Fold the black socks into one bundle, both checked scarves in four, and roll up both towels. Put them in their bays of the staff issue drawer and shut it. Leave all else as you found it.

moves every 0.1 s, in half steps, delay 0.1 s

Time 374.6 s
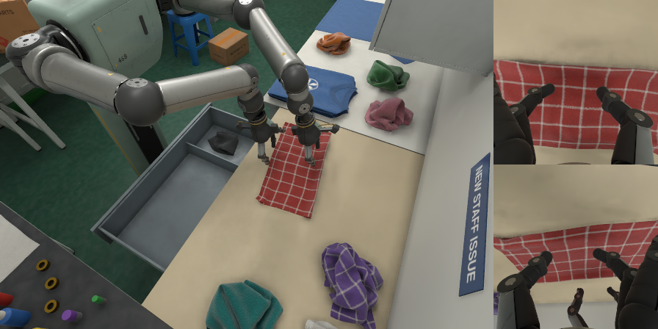C553 R515684401527596494532497595060t500457645i523601631m500534646r477599632e441591361 L554684394533594491466503406060t500539645i523397629m500462646r477397629e496593463

R513522511r500503497 L500522484
R498498501r500502498 L496498502
hold
hold
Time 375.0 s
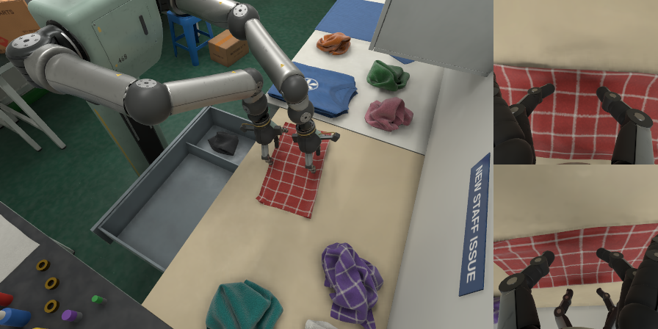C553 R517688403527596494532497595060t500460645i523601631m500537647r477602629e442594364 L554688391533594491466503406060t500539645i523397629m500462646r477397629e493596458

hold
hold
hold
R496498502 L498498505 B500500499
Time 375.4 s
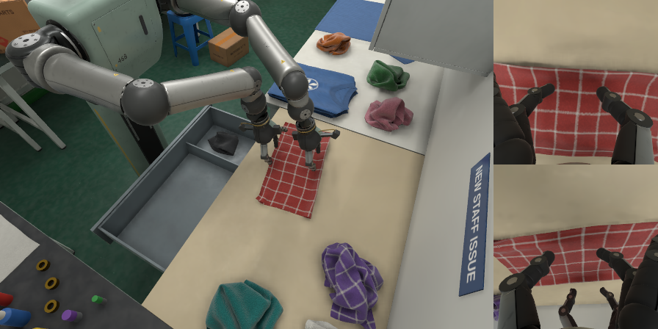C553 R517687402527596494532497595060t500460645i523601631m500537647r477603629e442593363 L554687392533594491466503406060t500539645i523397629m500462646r477397629e494596459

R497498506500498500500 L497496511500498500500 B501501497
R499498512 L498496517500496500500 B501502493
R502498517500496500500 L501498522500496500500 B502503490
R503498521500494500500 L503498530500496500500 B502504487
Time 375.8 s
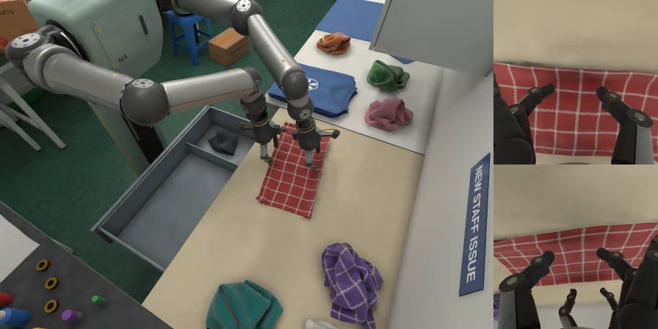C553 R517687402527596494532496595060t500460645i523601631m500537647r477603629e442593363 L554686392533594491467503406060t500539645i523397629m500462646r477397629e495595460

R502498524500494500500 L503498535500494500500 B503505485
R501498530500494500500 L504498539500492500500 B503505483
R502498531500492500500 L504496542500492500500 B503505481
R503498531500492500500 L504498545500492500500 B503506479
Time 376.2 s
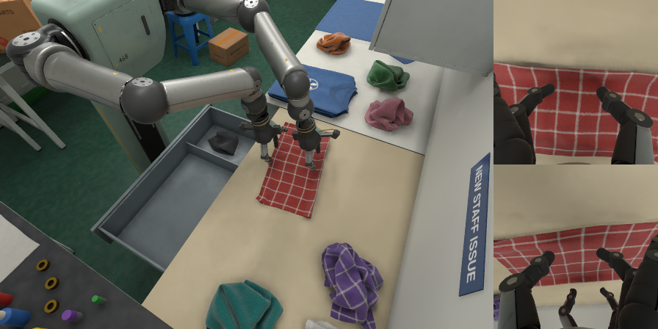C553 R517687403527596494532497595060t500460645i523601631m500537647r477603629e441593365 L554687392533594491467503406060t500539645i523397629m500462646r477397629e501594463

R502498534500492500500 L503498546500492500500 B504507477
R501498535500492500500 L505498547500492500500 B504506477
R502498535500490500500 L505498547500492500500 B504506478
R501498533500490500500 L503498547500490500500 B504506479
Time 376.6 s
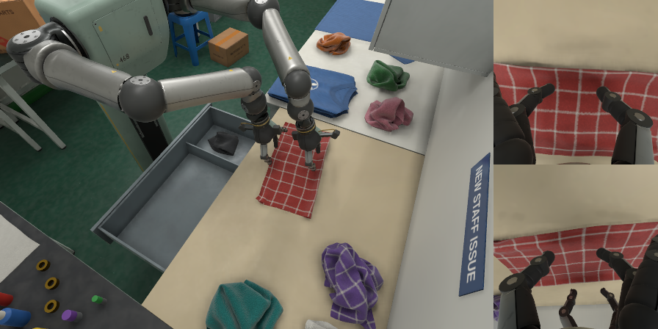C553 R517687402527596494532497595060t500460645i523601631m500537647r477603629e439594366 L554686392533594491466503406060t500539645i523397629m500462646r477397629e509593465

R502498530500492500500 L503498542500492500500 B503506480
R502498529500494500500 L505498539502492499500 B503505482
R500498526500494497500 L503496536502494499500 B503505483
R500498523500494497500 L500496528500494500500 B503504485
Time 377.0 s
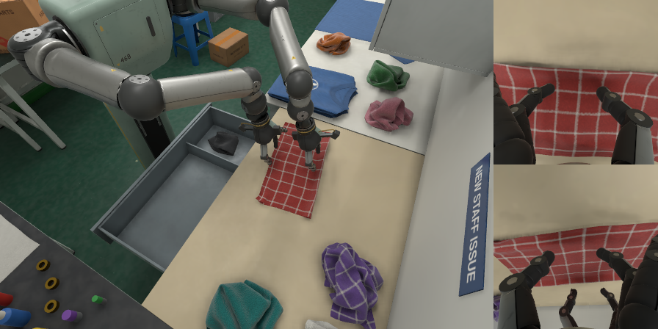C553 R517687402527596494532497595060t500460645i523601631m500537647r477603629e438594368 L554687392534594491466503406060t500539645i523397629m500462646r477397629e515592466

R500498516500496500500 L501498523 B502503488
R499498511 L500498516500498500500 B501502492
R498498507500498500500 L499498511500498500500 B500502495
hold
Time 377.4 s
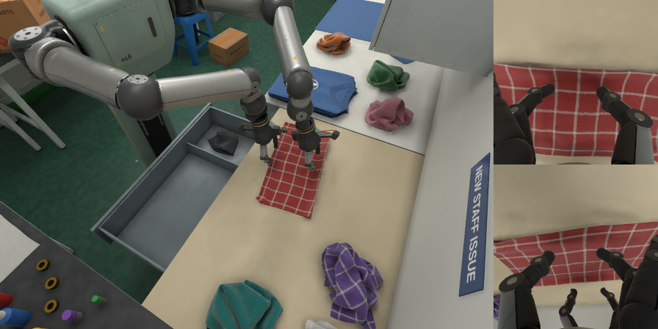C553 R516687402527596494533497594060t500460645i523601631m500537647r477603629e437594368 L554687391533594491466503406060t500539645i523397629m500462646r477397629e519592466

hold
hold
hold
R501506504 L500504497501500502500
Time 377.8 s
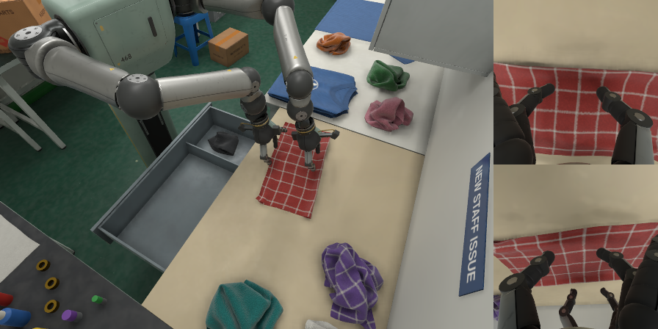C553 R516687402527596494532497595060t500460645i523601631m500537647r477603629e437594369 L554686392533594491466503406060t500539645i523397629m500462646r477397629e519592466

R504512507499500498500 L502512496502500506500
R507516508 L503516495502500506500
R507516508500500497500 L503516495502500506500
R507516508499500496500 L503514495502498506500
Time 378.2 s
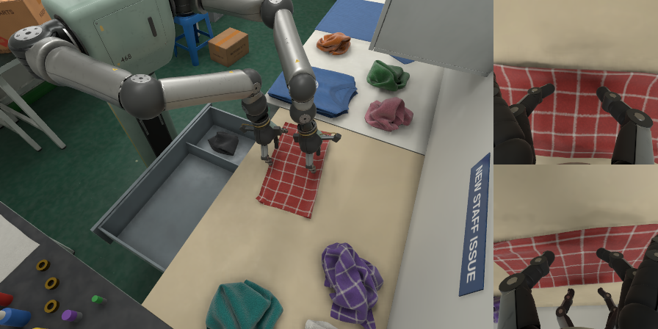C553 R518689403528596494532497595060t500460645i523601631m500537647r477603629e438596371 L555689391530595492466503406060t500539645i523397629m500462646r477397629e518593464

R507516508 L503514495502498506500
R505514509 L503514495502500506500
R504514507500500497500 L502514496502500506500
R501508504 L500508497
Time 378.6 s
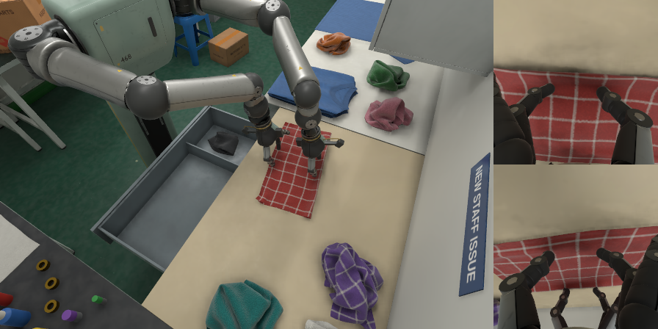C553 R520693405529595493532497595060t500460645i523601631m500537647r477603629e439599373 L556693390526597494466503406060t500539645i523397629m500462646r477397629e515596459

hold
L497496500500500500500
hold
hold
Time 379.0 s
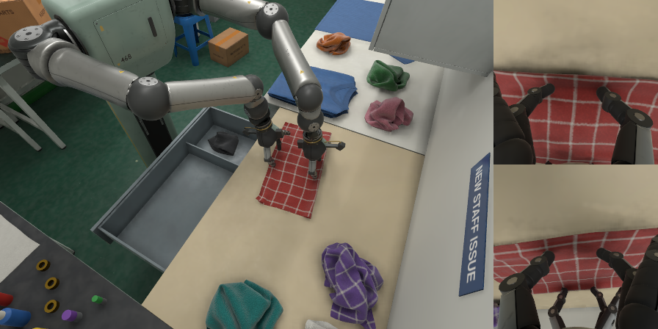C553 R520694405530595493532497595060t500460645i523601631m500537647r477603629e439600374 L556694389524597495466504406060t500539645i523397629m500462646r477397629e514597457

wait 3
L496496501
R496496498
hold
R497498500
hold
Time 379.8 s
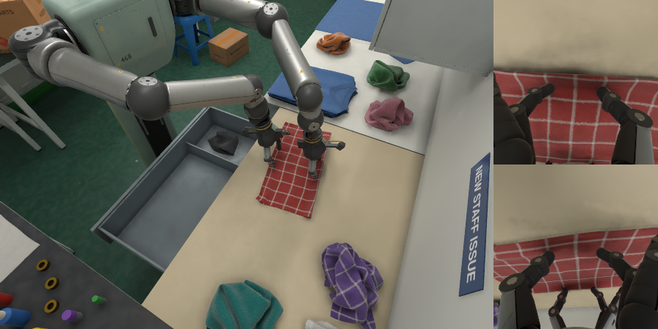C553 R520694405530595493532497595060t500460645i523601631m500537647r477603629e439599373 L556694389524597495466504406060t500539645i523397629m500462646r477397629e514597457

R497502500 L496502501
R497508500 L496508501
R497514500 L497512500
R497514500 L497514500
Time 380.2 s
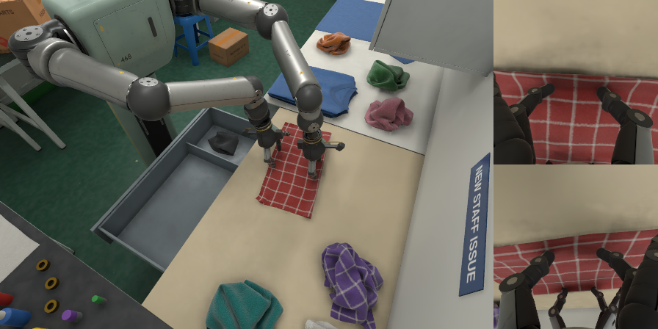C553 R520696405530595493532497595060t500460645i523601631m500537647r477603629e439600374 L556695389524597495467504406060t500539645i523397629m500462646r477397629e514598457

R497510500 L496510501
hold
hold
Rt500501500i500502498m500498500 Lt500499500m500501500
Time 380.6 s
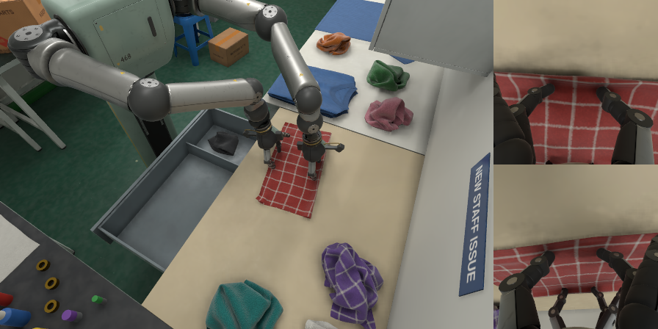C553 R520697405531595493532497595060t500460645i523601631m500537647r477603629e439601374 L556697389524597494467503406059t500539645i523397629m500462646r477397629e514599457

Rt500505499i500501499m500493499r500498502 Lt500495500i500502502m500508500r500501501
Rt500509499i500498502m500487498r500494505 Lt500491499i500506505m500514498r500504504
Rt500512498i500495504m500484497 Lt500488498m500516497r500507506
Ri500493506m500489498r500494505 Lt500486498i500506505m500515497r500507506
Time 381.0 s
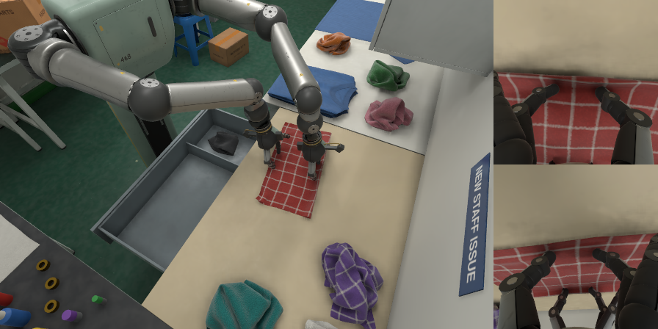C553 R520697405530595492532497595048t500463645i523599632m500529645r477599632e439601374 L556697388524597494466503406047t500536644i523401632m500471645r477399631e514599457

Rt500500501i500504496m500508502r500504496 Lt500490499i500506505m500508499r500506505
Rt500496501 Li500506505m500502501r500507505
Rt500495502 Lt500496501i500507505r500505503
Rt500495501 Li500501501m500498502r500501501
